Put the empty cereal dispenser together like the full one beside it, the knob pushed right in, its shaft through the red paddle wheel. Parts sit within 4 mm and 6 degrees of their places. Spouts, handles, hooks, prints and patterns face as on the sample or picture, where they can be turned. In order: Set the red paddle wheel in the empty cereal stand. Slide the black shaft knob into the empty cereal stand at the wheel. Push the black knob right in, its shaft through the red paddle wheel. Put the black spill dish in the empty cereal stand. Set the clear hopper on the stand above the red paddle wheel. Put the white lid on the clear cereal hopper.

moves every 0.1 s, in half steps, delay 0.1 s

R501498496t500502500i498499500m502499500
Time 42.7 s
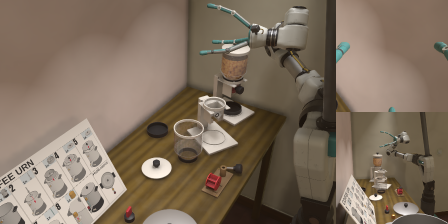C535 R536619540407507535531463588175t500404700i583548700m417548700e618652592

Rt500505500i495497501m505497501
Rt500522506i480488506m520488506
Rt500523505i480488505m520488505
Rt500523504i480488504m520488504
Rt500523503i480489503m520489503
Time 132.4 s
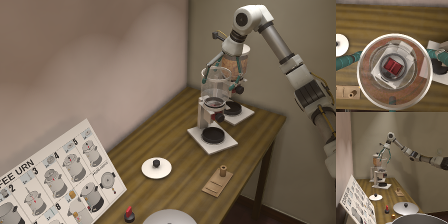C535 R548674555471594517585517550121t500437699i561536700m443534700e624659497

Rt500499500i501500500m499500500
Rt500498500i501500500m499501500
R503498497t500498500i501500500m498501500
Rt500497500i502501500m498501500
Rt500489500i507504500m492504500
Rt500486500i509505500m490505499
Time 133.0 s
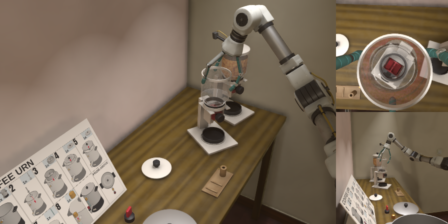C535 R548674555471594517585517550127t500434699i564537700m441536700e624659497

Ri506504500m492503499
Ri501501499
R501486496i498499500
R501468496
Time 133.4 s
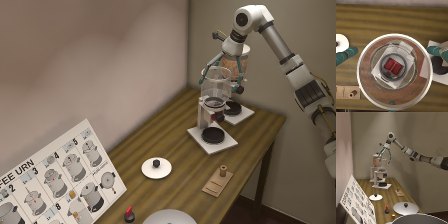C535 R548674555471594517585517550147t500421699i570541699m432540699e624659497

R501442496i499499500
R501420496
R503414497
R501422496e463436486
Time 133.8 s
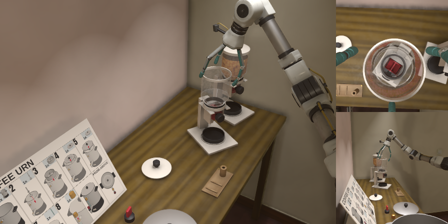C535 R548664555471594517585518550146t500421699i569540700m432539699e620655496

R501442496e477450486
hold
hold
R503496497
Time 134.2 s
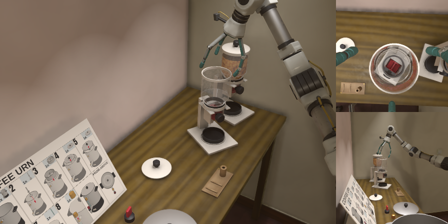C535 R548656555471594517585517550146t500421699i569540699m432539699e616646494

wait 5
R504498496
hold
hold
hold
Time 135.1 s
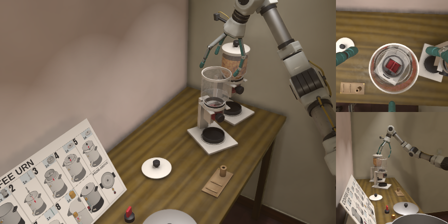C535 R548656555471594517585517550146t500421699i569540699m432539699e616646494

R486492483t500503500i498499500m503499500
R464488468500496500500t500509500i493496500m507496500
R437486447500492500500t500512500i490494500m511494500
R418490430500490500500t500512500i489494500m511494500
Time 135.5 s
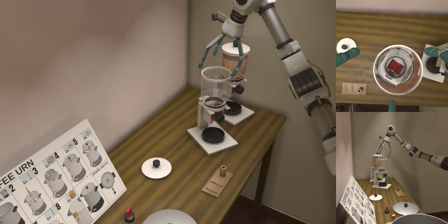C535 R545655552471594517584517551135t500427699i564537699m436537699e615646494

R408500420500490500500t500512500i489494500m511494500
R403514419500488500500t500512500i489494500m511494500
R405530420500488500500t500512500i489494500m511493500
R410548426500488500500t500512500i489494500m510493500
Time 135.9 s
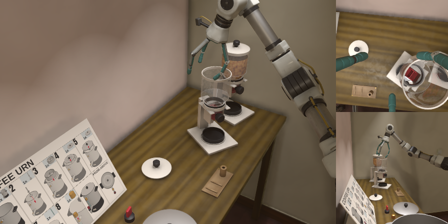C535 R529656540470594515581517556102t500443699i550529699m451529699e609645492

R418564430500488500500t500512500i490494500m510494500
R425576434499488501500t500512500i490494500m511494500
R430586440499486501500t500512500i490494500m510494500
R435594444499486501500t500512500i490494500m510494500
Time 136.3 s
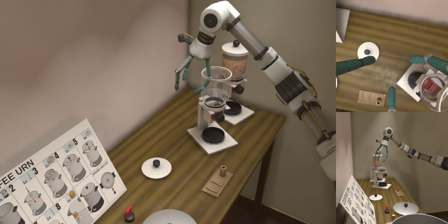C535 R512669527470594513577516562068t500461699i536521699m466520699e604651493

R439600448499486501500t500511500i490494500m510494500e496534504
R443602449499488501500t500505500i496497500m504498500e497532506
R446604452499488501500t500504500i496497500m504498500e494530503
R447606454499488501500t500503499i497498499m503498499
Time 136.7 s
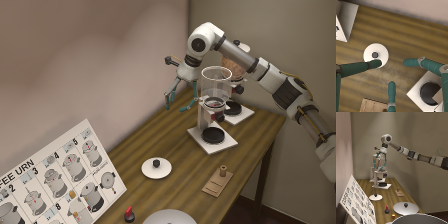C535 R503684519469594511572516567049t500471699i527516699m473515699e604655494

R447608454499488501500t500507498i491495498m509495498
R449610455500488503500t500501500i499500500m501500500
R453608456500488503500t500504500i494497499m505497499
R456604459500488503500t500496501i503502501m497502501
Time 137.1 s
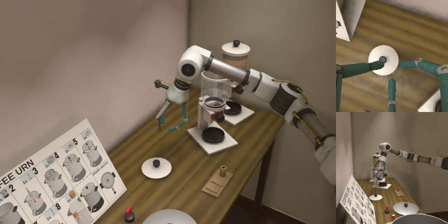C535 R493704512468594509567517572038t500475699i522513699m478513699e602660494

R463588466500490500500i502501501
R473566473500492500500m496502501
R484538485
hold
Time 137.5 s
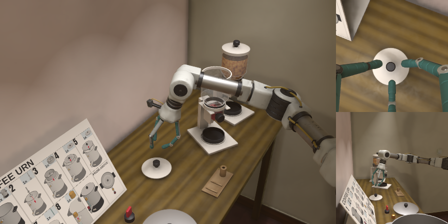C535 R487718507467594507563516576043t500472699i524514700m476514699e599664493

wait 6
R501496499
hold
hold
hold
R501514496
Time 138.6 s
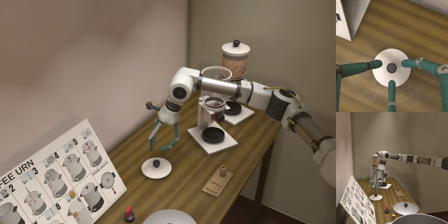C535 R486720507467594507563517576043t500472699i524514700m476514699e598665493

R501532496500498503500
R501552496
R503558497
R503562497
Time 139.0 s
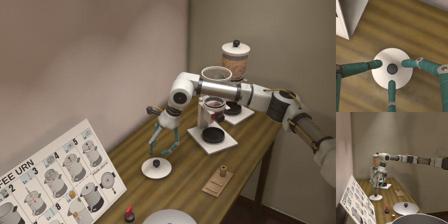C535 R486726506466594506562517576043t500472699i524514700m476514699e599667494

R501562496e497512500
R501554496
R501542496
R503530497
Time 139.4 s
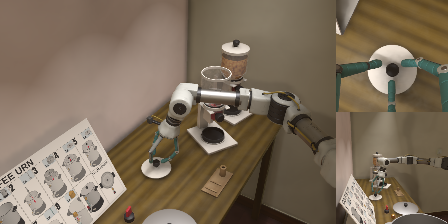C535 R486736506466594506562517576043t500472699i524514700m476514699e600669494

R501524499
R501514499
hold
hold
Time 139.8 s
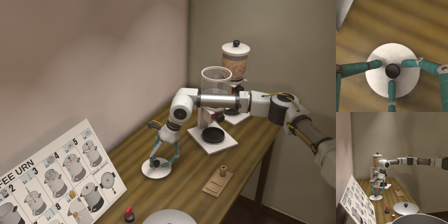C535 R486741506466594506562517576043t500472699i524514700m476514699e600670494

hold
Rt500502500i497499500m502499500
Rt500504500i496498500m504498500
Ri496497500
Rt500504500i496497500m504498500
Rt500504500i496497500m504498500
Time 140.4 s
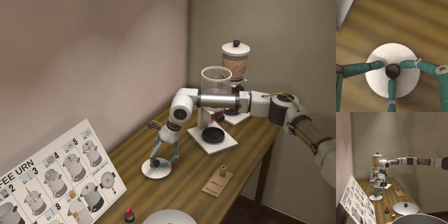C535 R486741506466594506562517576036t500475699i520512700m479512699e600670494

Rt500504500i495498500
Rt500504500i499500500m499500500
Rt500504500m499500500
Rt500501500i496498499m503498500
Rt500505498i488493496m510494497
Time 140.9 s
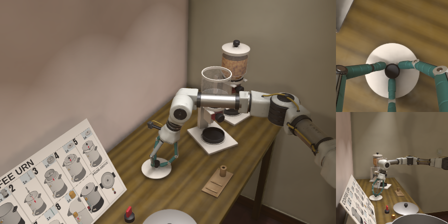C535 R486741506466594506562517576029t500481699i518510700m480511699e600670494

Rt500510496i482489493m517491494
Rt500513496i481489493m518491494
Ri482490493
hold
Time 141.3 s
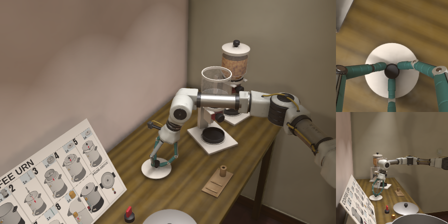C535 R486741506466594506562517576025t500481699i516509699m483510699e600670494

hold
R503480497
R503460497
R504424499
R507398501
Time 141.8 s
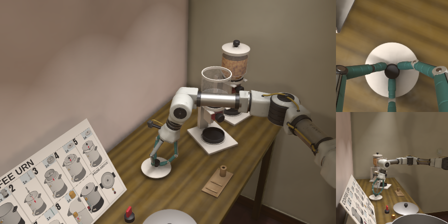C535 R486739506466594506562517576025t500482699i516509699m483510699e600670494

R513374507500502500500
R521366513501504499500
R530362518501508499500
R534362522501510499500
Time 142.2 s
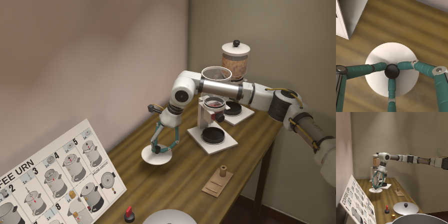C535 R487720508466594507563518576025t500482699i516509699m482510699e601665494

R535362524499512499500e496458496
R537364525499512499500
R538364527501512499500
R541366527501512499500i483489494m518491494
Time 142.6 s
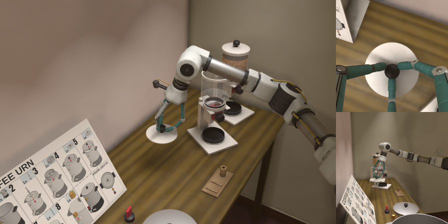C535 R493698512467594508567518572025t500482699i516509699m482510699e601659493

R543366528501512499500
R544368529500512500500
R548370534500512500500
R554374536501512499500
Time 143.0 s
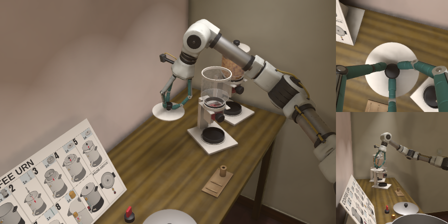C535 R500675517468594510572517567025t500482699i516509699m483510699e599651492

R560380542501512499500
R565390548501512499500
R577414556503512500500
R587442563503510500500
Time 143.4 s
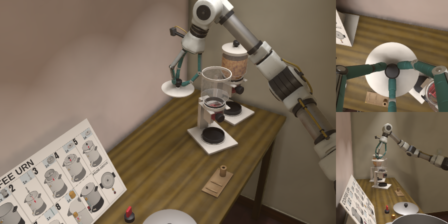C535 R509655525469594512577517562025t500482699i516508699m483510699e597641488

R595472572503510500500i482490493m516490493
R602490579500510500500
R608502581500512500500
R609504580500512500500
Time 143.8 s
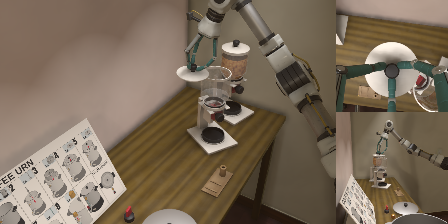C535 R525648538470594515580517557025t500482699i516509699m483510699e603639489

R601504574503512500500
R588504565501510499500
R567502549501508499500
R548502534
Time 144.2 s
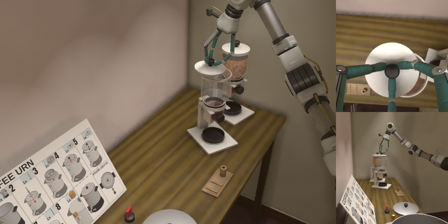C535 R542650551470594517584517552025t500482699i516509699m483510699e611641491

R527500515
hold
hold
hold
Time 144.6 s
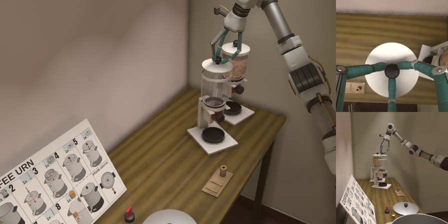C535 R548650556471594517585517550025t500482699i516509699m483510699e614641492

hold
hold
hold
R503496494
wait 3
R501508496499500499500
R500520497497500497500
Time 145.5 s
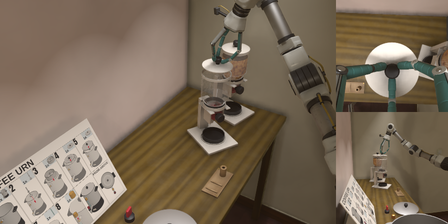C535 R548650556471594518585516550025t500482699i516509699m483510699e614641492

R500526500496500496500
R500522500
R501518499497500497500
R501516496
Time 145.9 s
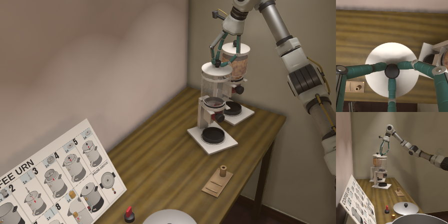C535 R548654556473595516585516550025t500482699i516509699m483510699e613642492

R501516496
R503514494
R504508496
hold
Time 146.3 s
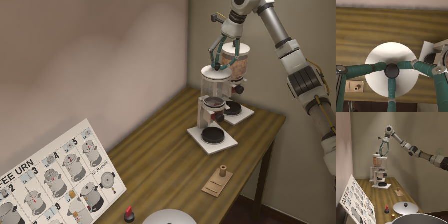C535 R548658556474595515585515550025t500482699i516509699m483510699e614644493

hold
hold
R501498496t500508498i487492496m512493496
Rt500503499i496497499m504497499
Rt500499500i501500500m499500500
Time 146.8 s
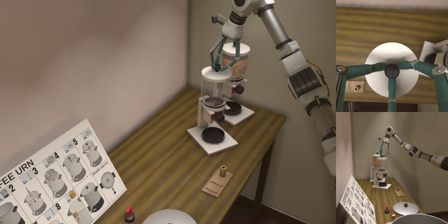C535 R548659556474595515585515550025t500482699i516509699m483510699e614645493

Rt500499500i501501500m499501500
Rt500499500i501501500m499501500
Rt500498500i502501500m498501500
Rt500494500i506504500m495503500
Rt500491500i508505500m493504500
Rm495503500
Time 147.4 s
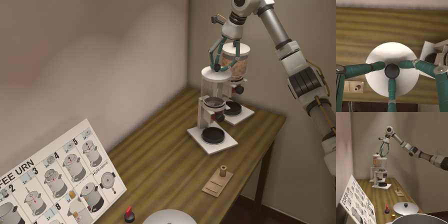C535 R548659556474595515585515550034t500477699i520511700m479512699e614645493

hold
R503494494t500499501
R503480494
R503464494
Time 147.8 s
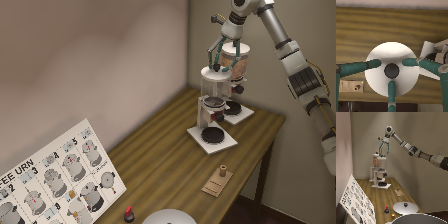C535 R548659556474595515585515550047t500470699i526515700m474515699e614645493

R503444494501500504500
R501432490504500507500
R498434479509500511500e507476493
R491442460513502515500m499500500e524502507
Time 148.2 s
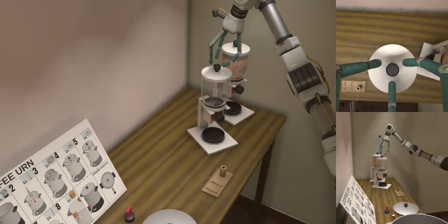C535 R548651556472595515585517550048t500470700i526515700m474515699e612640491

R483460435516502518500
R474476412517500523500
R465486396520500525500
R464490388519498527500
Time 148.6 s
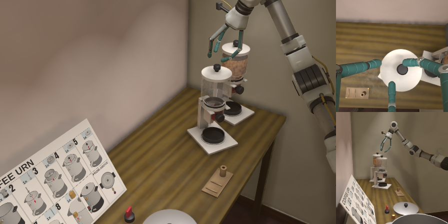C535 R544643548463590524584521551048t500470700i527515700m474515699e618644493

R470492400516498524500
R477494421513498518500
R486496452
hold
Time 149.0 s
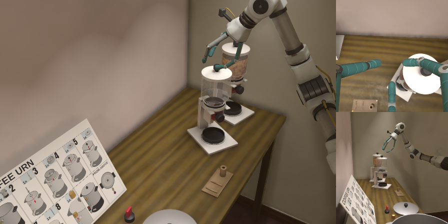C535 R538641532451581533580526554048t500470700i527515700m474515699e624654496

hold
R503498497499500501500
hold
R503496497
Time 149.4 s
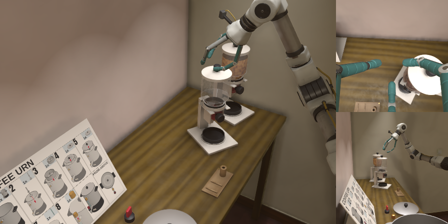C535 R536641529450579534580527554048t500470700i527515700m474515699e625655496

hold
hold
R501496499
hold
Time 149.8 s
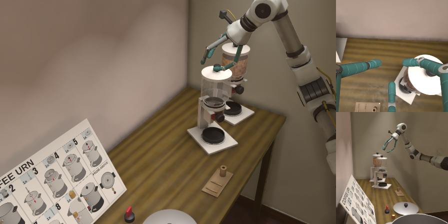C535 R536641529449579534580528554048t500470700i527515700m474515699e625655496

R501496499
R501496499
hold
hold
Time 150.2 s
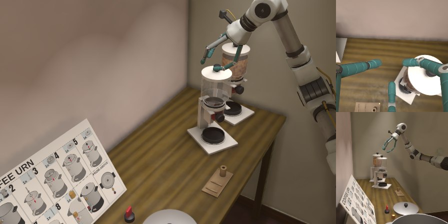C535 R536641530449579534580528554048t500470700i527515700m474515699e625655496

done
